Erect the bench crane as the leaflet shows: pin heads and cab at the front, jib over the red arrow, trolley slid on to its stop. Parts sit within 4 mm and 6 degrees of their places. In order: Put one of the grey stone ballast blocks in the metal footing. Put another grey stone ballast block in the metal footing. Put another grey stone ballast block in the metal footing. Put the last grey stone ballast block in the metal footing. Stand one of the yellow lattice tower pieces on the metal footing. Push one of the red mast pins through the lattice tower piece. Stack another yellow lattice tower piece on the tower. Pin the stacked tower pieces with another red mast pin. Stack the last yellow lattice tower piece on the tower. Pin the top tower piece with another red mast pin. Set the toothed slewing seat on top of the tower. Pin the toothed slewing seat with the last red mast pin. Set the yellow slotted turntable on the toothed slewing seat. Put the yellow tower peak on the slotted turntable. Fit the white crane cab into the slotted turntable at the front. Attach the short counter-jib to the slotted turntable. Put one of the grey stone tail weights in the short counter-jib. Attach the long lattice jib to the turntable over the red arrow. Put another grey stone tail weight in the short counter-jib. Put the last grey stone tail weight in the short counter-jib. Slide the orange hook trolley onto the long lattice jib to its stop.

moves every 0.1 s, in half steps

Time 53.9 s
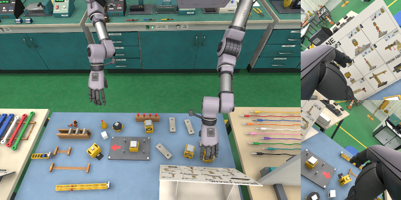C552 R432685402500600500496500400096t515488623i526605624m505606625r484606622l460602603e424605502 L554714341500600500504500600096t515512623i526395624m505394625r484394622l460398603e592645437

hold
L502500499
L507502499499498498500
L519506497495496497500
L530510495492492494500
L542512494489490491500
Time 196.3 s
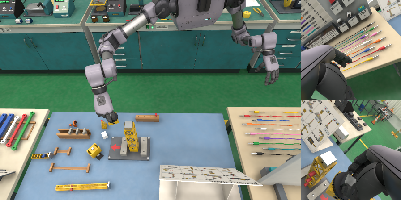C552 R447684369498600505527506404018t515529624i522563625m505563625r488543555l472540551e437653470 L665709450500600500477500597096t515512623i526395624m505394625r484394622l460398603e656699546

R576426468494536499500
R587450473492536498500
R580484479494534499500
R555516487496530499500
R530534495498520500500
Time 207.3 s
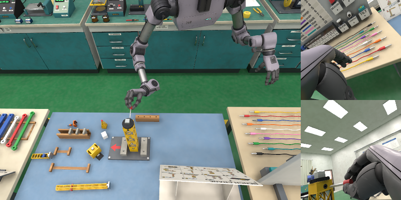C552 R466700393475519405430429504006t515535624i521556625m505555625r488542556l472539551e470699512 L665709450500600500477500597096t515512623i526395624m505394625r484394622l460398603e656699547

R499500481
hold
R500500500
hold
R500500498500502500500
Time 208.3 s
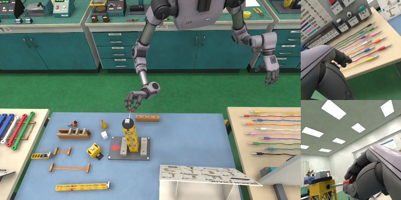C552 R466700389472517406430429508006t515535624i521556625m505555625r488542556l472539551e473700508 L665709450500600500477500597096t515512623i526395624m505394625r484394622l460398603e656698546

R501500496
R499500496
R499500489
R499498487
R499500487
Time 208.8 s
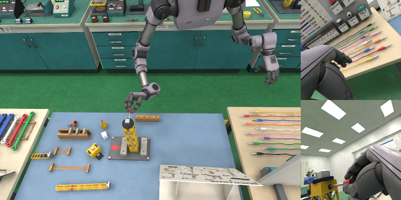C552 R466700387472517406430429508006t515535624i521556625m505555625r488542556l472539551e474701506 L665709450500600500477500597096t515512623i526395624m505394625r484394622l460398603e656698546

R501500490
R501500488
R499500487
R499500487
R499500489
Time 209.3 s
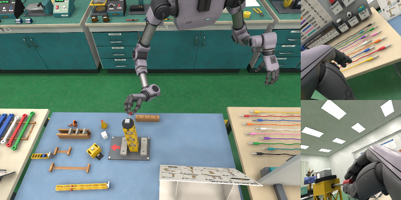C552 R466700384472517406430429508006t515535624i521556625m505555625r488542556l472539551e474701503 L665709450500600500477500597096t515512623i526395624m505394625r484394622l460398603e656698546

R499500487
R499500487
R501498488
R501500490
R499500487t502512496r500501500l500501499
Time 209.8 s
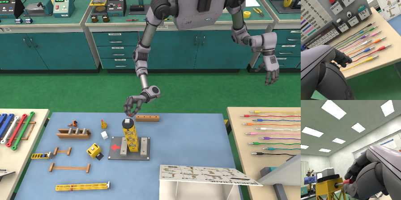C552 R466700381472517406430429508006t515535624i521556625m505555625r488542556l472539551e475701501 L665709450500600500477500597096t515512623i526395624m505394625r484394622l460398603e656698546

R499500487
R499498487
R501500490
R501500490
R499500487
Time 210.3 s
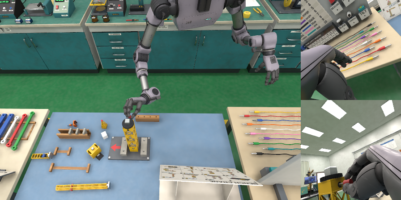C552 R466700378472518406430429508006t516535624i521556625m505555625r488543556l472540550e476702498 L665709450500600500477500597096t515512623i526395624m505394625r484394622l460398603e656698546

R499500487
R499500487
R501500488
R499500487
R499500489
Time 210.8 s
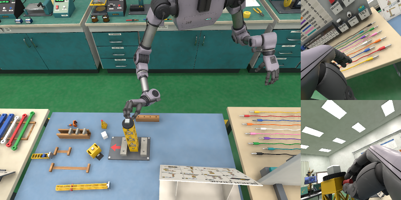C552 R466700375472517406430429508006t516535624i521556625m505555625r488543556l472540550e477702495 L665709450500600500477500597096t515512623i526395624m505394625r484394622l460398603e656698546

R499498489
R501498488
R499500487
R499500487
R499500487
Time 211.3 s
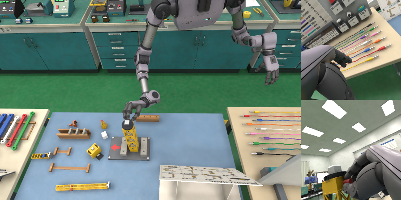C552 R466700372472517406430429508006t516535624i521557625m505555625r488543556l472540550e478702492 L665709450500600500477500597096t515512623i526395624m505394625r484394622l460398603e656698546

R499500487
R500500502
Rt501510497i499492497
hold
hold
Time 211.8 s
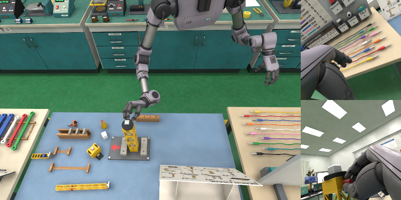C552 R466700372472518406430429508006t516535624i521557625m505555625r488543556l472540550e478702492 L665709451500600500477500597096t515512623i526395624m505394625r484394622l460398603e656698547

hold
hold
Rt500507498i500495498m500497498
R500500498t500502500i500499500m500499500
Rt500499500i500501500m500501500
hold
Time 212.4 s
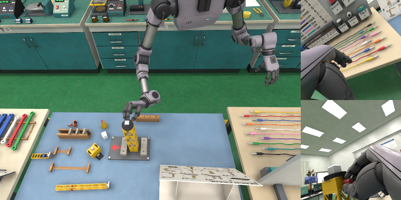C552 R466700372472518406430429508008t516534624i521558626m505557626r488543556l472540550e478702492 L665709450500600500477500597096t515512623i526395624m505394625r484394622l460398603e656698546

Rt500499500i500501500m500501500
Rt500499500i500501500
Rt500496500i500504500m500504500
R500500500t500491500i501510499m500511499r500498504l500499503
R505498514t500489500i501512499r500499505l500499504
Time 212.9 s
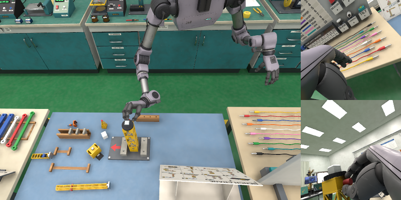C552 R466700372472518406430429508016t516530624i522561625m505562625r488542557l472540551e478702492 L665709450500600500477500597096t515512623i526395624m505394625r484394622l460398603e656698546

R509494531500502500500t500497500i501507500m500502500r500499505l500499504
R508498548507506498500t500498500i500503500m500500501r500499505l500499504
R506504551514508495500t500497500i500503500m500503500r500499504l500499504
R493518542520512493500t499493500i500505500m500508500r500499504l500499504
R481532526527516490500t499490501i501508501m500510500
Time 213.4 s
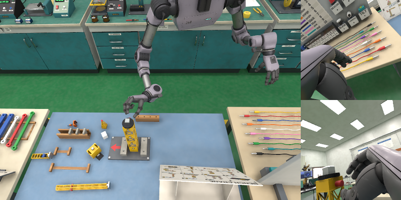C552 R466701382468527409428431505034t515522624i523572625m505570625r489540565l473538558e478703501 L665709451500600500477500597096t515512623i526395624m505394625r484394622l460398603e656698547

R475540518530518489500t500489500i501509500m500511500
R475540516530518489500t500489500i501510500m500511500
R477540517530516489500t500489500i501510500m500511500
R477542517532516490500t500489500i501511500m500511500
R475540516530516489500t500490500i501510500m500510500
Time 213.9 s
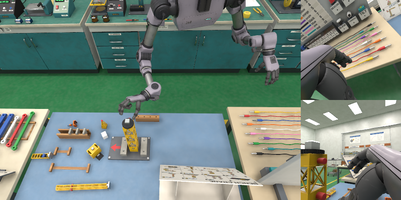C552 R460713388459553425422438499067t515505625i524587625m505587625r489540566l473538559e481704503 L665709450500600500477500597096t515512623i526395624m505394625r484394622l460398603e656698547

R476538514530516489500t500494500
R480534513527516490500t500498500
R482530512523514491500
R487522509516510494500
R490514506511506497500
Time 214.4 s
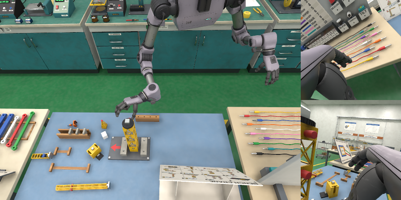C552 R455722392457570444416445496079t515499624i525594625m505593625r489540566l473538559e483704500 L665709450500600500477500597096t515512623i526395624m505394625r484394622l460398603e656698547

R495508503507502498500
hold
hold
hold
B499499501
B496494504
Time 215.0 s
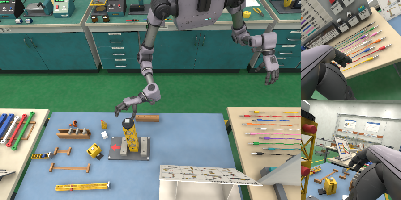C552 R454723392457572446416446495079t515499624i525594625m505593625r489540566l473538559e482704500 L665709451500600500476500597096t515512623i526395624m505394625r484394622l460398603e656698547

B491488508
B485481513
B480474517
B475468521
B472463525
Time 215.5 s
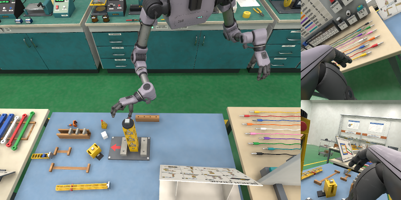C552 R448723392460572444416446490079t515499624i525594625m505593625r489540566l473538559e472704501 L655709463500600500471500596096t515512623i526395624m505394625r484394622l460398603e642698556

B468457529
B464452532
B461448534
B459445536
B458443538
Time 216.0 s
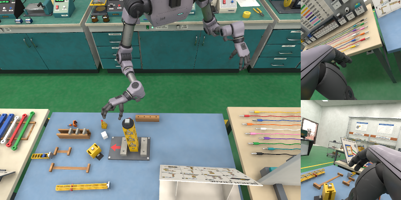C552 R435723391467572439418446480079t515499624i525594625m505593625r489540566l473538559e447704502 L632709486500600500460500592096t515512623i526395624m505394625r484394622l460398603e610698577

B456440540
B456440540
B456440539
B457441539
B457441539
